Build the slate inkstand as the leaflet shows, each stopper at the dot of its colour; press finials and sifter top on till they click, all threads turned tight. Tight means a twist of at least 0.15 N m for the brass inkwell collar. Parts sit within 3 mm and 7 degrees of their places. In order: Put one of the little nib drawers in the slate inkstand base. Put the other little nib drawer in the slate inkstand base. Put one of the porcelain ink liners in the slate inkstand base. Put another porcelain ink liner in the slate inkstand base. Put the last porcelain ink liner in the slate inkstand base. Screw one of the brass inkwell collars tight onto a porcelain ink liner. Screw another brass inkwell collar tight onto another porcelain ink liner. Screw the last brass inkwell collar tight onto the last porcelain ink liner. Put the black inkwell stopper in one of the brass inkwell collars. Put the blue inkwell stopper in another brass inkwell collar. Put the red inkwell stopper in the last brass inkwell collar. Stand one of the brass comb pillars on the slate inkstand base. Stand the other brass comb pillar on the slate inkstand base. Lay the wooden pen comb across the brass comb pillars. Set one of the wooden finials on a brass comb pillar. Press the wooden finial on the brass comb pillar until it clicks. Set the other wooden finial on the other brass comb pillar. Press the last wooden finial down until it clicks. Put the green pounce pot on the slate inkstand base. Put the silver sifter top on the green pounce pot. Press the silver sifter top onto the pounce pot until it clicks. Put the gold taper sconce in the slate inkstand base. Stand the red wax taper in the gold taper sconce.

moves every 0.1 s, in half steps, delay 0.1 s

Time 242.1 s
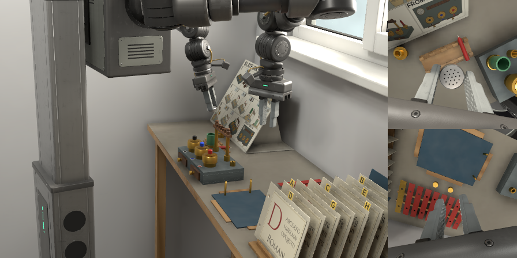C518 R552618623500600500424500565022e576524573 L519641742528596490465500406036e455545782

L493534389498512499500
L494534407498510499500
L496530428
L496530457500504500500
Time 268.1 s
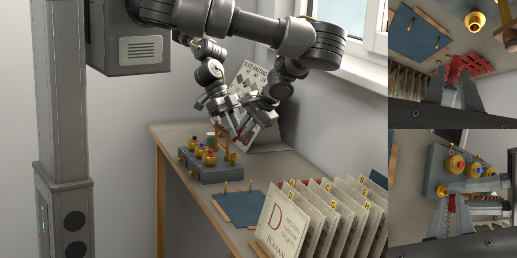C518 R538636662456580540440441554011e574554577 L536639663543581461567500574024e488568750

hold
L494492505e503486505
L489480509
R497502503497498495500 L482466520
R494506513493494488500 L475456528501500502500
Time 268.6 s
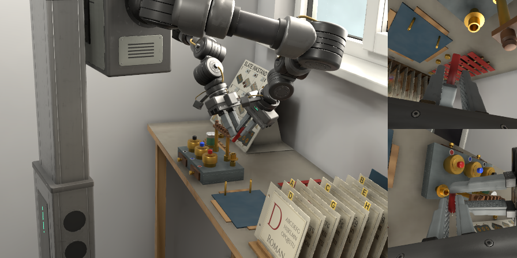C518 R538636662456580540440440554011e574554577 L535638664543581461567500574024e489566751

R489508522486488475500 L469458547505500506500
R488512528478482462500 L467472578509500511500
R487514531470478454500 L464492602514500517500e471446550
R488512532467474451500 L463508616519500520500e472444546
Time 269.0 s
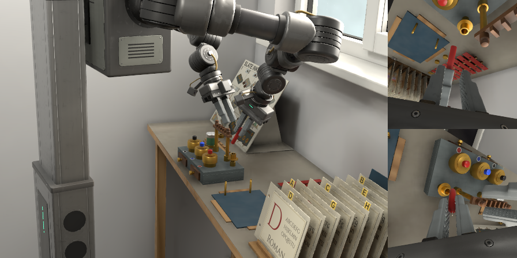C518 R536638665467590530428456553011e574551590 L529630673540584464567500574024e486557759

R491512529467476455500 L464518621522500523500
R491514522471480462500 L468526622524500526500
R494518515478486475500 L470530616525500528500
R498522508487492486500 L470536616525500528500
